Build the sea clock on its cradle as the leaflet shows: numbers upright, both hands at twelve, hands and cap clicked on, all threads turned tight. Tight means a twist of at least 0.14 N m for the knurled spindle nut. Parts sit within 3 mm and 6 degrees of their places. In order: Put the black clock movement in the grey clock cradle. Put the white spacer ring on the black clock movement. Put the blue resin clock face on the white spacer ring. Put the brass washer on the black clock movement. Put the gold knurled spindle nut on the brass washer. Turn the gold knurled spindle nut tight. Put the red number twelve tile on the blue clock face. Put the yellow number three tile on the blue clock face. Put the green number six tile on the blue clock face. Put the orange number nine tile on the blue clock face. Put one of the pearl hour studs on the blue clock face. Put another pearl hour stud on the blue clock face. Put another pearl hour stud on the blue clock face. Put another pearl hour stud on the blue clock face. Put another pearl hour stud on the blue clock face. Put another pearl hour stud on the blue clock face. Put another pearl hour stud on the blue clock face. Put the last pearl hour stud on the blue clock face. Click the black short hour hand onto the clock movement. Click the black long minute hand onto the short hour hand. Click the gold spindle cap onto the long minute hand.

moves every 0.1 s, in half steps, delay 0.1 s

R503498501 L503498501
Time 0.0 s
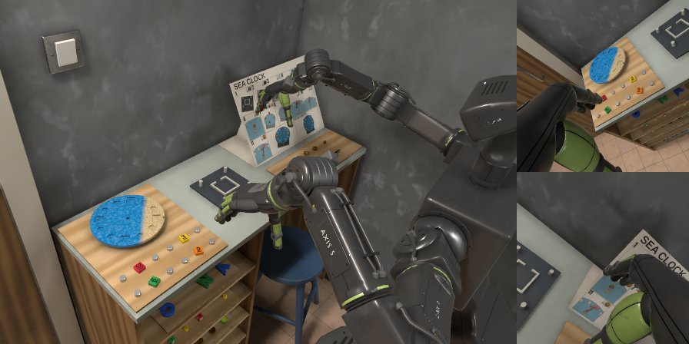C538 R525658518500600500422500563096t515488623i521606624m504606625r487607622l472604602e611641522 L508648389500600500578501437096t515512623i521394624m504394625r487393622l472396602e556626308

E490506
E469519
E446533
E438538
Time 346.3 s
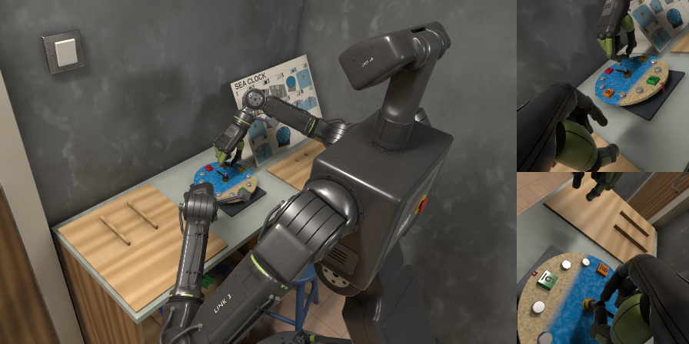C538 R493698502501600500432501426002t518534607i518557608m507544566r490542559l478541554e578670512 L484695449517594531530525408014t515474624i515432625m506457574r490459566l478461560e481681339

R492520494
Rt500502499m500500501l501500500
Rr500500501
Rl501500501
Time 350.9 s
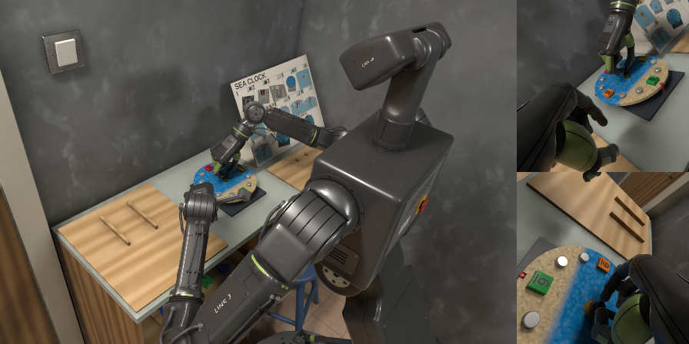C538 R490706502495600506423500436002t516533607i519556608m507545563r490543556l478541551e581675509 L484695449517594531530525408014t515474624i515432625m506457574r490459566l478461560e481681339

R501504498500506500500
hold
hold
R501508498
R501510498
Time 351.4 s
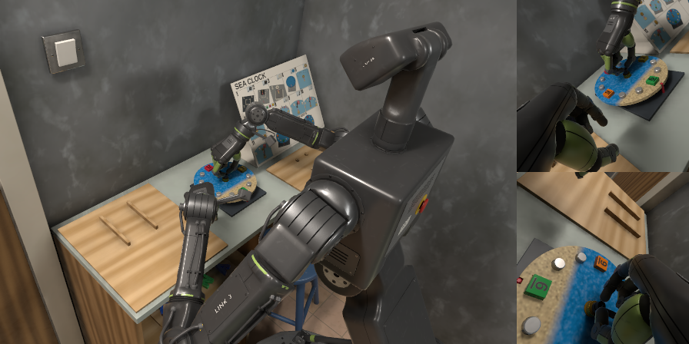C538 R490706502495600507420500440002t516533607i519556608m507545563r490543556l478541551e582676509 L484695449517594531530525408014t515474624i515432625m506457574r490459566l478461560e481681339

R501512498
R501516498
R501518498t503510495
R501518498
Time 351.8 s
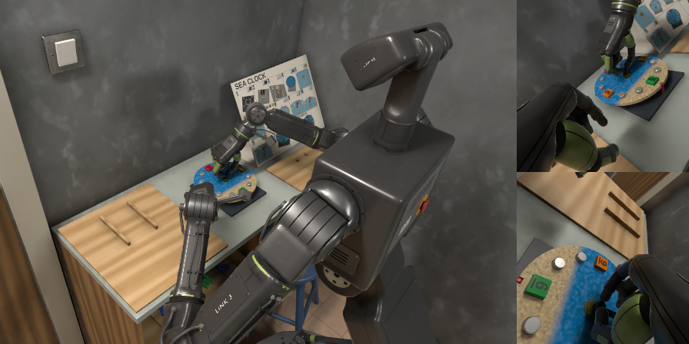C538 R490706502495600507420500440002t516533607i519556608m507545563r490543556l478541551e582676509 L484695449517594531530525408014t515474624i515432625m506457574r490459566l478461560e481680339

R501518498
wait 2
R501510498
R501502498
R501498498
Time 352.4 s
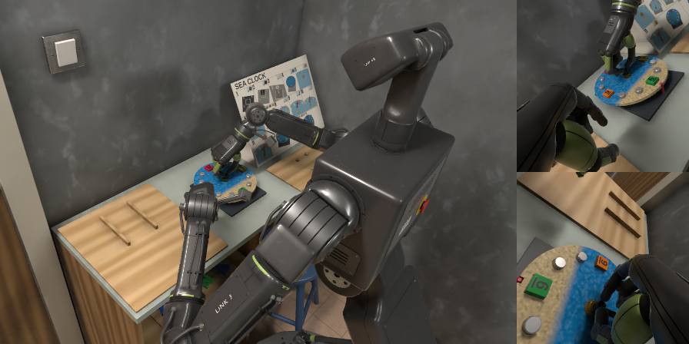C538 R490706502495600507420500440002t516533607i519556608m507545563r490543556l478541551e582676509 L484695449517594531530525408014t515474624i515432625m506457574r490459566l478461560e481681339

R501496498
R501494498
hold
Rt503508496i501494496
R501496498t503509495i501493495
Rt503507496i501494496
Rt501502499i501498499
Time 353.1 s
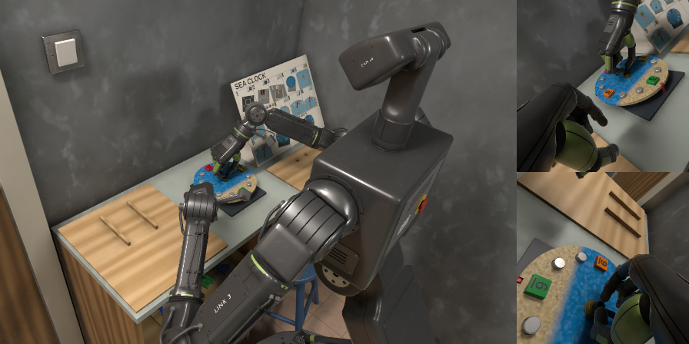C538 R490706502496600507420500440002t517533607i519556608m507545563r490543556l478541551e582676509 L484695449517594531530525408014t515474624i515432625m506457574r490459566l478461560e481681339

Rt499499500i500501500
Rt499497500i500504500
R501496498t499494500i499506500
Rt501494500i499510500m500499505r500500503l501499504
Rt501497499m500499506r500499504l500499503
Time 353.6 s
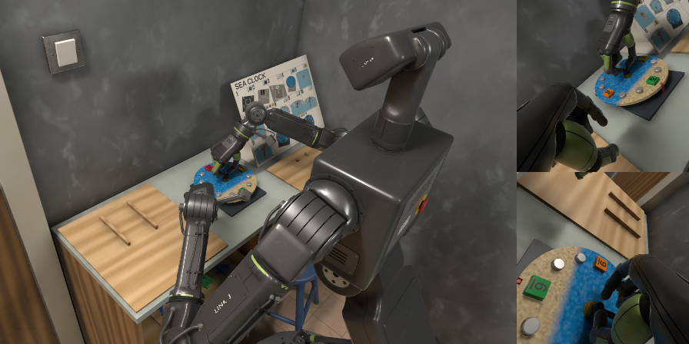C538 R490705501495600507420500440009t516529607i518560608m507545563r490543556l478541551e582675509 L484695449517594531530525408014t515474624i515432625m506457574r490459566l478461560e481680339

Rt501500499m500500506r500498507l501498506
R503494500m499500506r500499504l500500503
R503478500m499500505r500501503l500500503
R506458502r500500502l500500502
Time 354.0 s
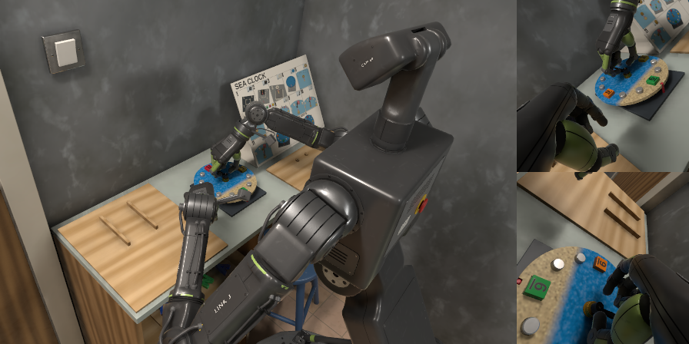C538 R490705502496600507420500440013t517528606i518567608m506544571r490541562l478540557e582675509 L484695449517594531530525408014t515474624i515432625m506457574r490459566l478461560e481680339

R520450514500502500500m500500502r500500502
R538454529500506500500
R554474544499516502500r500499501l501500501
R566496552497528500500r500499501
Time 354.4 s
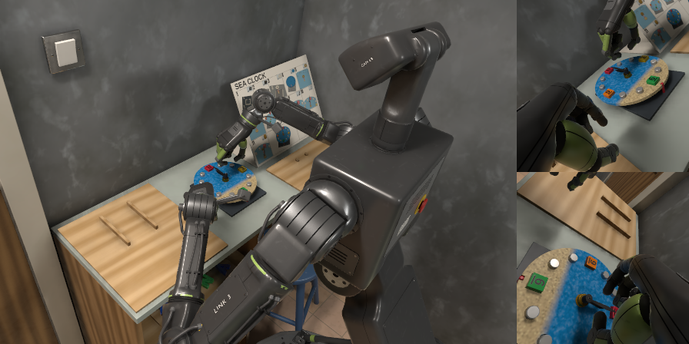C538 R496695506495600507418500443013t517528606i518567608m506544574r490541564l478540559e584672512 L484695449517594531530525408014t515474624i515432625m506457574r490459566l478461560e481680339

R571506556497534500500
R569506554497534503500r500500501
R567508555497534503500r500500501
R567508555499534502500
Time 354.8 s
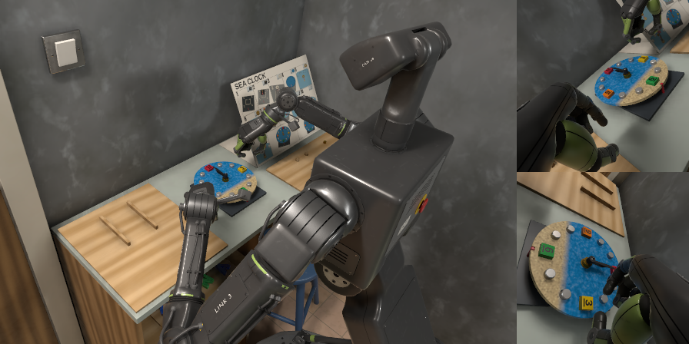C538 R511696518495600506406498465013t517528606i518567608m506544574r490540566l479540559e602672514 L484695449517594531530525408014t515474624i515432625m506457574r490459566l478461560e481680339

R568506556499534502500l500499500e574492491
R569506554499534502500
R569508554497536500500
R568508553496536502500
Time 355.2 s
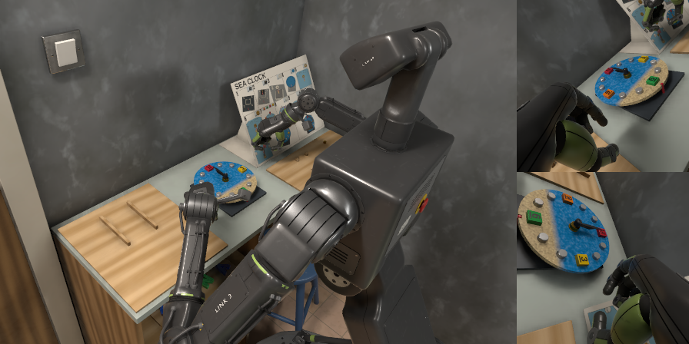C538 R524698529495600506401496487013t517528606i518567608m506544574r490540566l479539559e619670512 L484695449517594531530525408014t515474624i515432625m506457574r490459566l478461560e481680339

R567506555497534503500
R567506555499534502500
R568506553499534502500
R568506553499534502500
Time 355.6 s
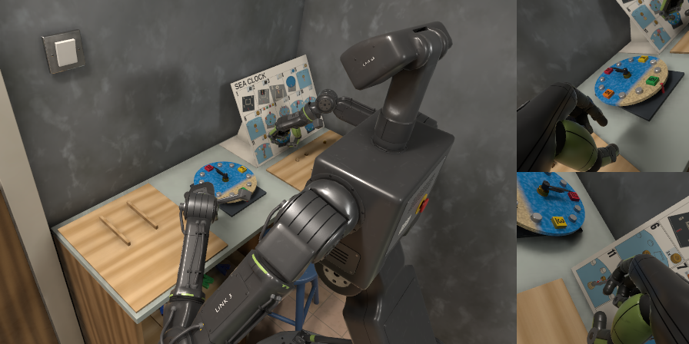C538 R540700542495600505402494517013t517528606i518567608m506544574r490540566l479539559e633665510 L484695449517594531530525408014t515474624i515432625m506457574r490459566l478461560e481680339

R568506553499534502500e541490479
R568506553499534502500e535496477
R568508553497534500500e529498477
R567506555497536500500
